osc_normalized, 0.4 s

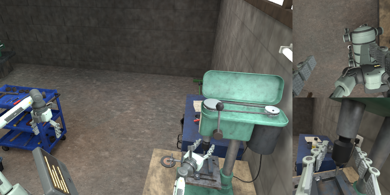R 470 -614 1239, 90 -44 0, -44 -90 0, 60. L 355 214 1259, 0 0 -100, 0 -100 0, 116. Camera -408 -487 2010, 85 18 -50, 20 -98 0

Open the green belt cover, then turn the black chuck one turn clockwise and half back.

[-0.001, -0.011, 0.016, -0.003, -0.004, 0.787, -0.03, 0.000, 0.000, 0.000, 0.000, 0.000, 0.000, -1.00]
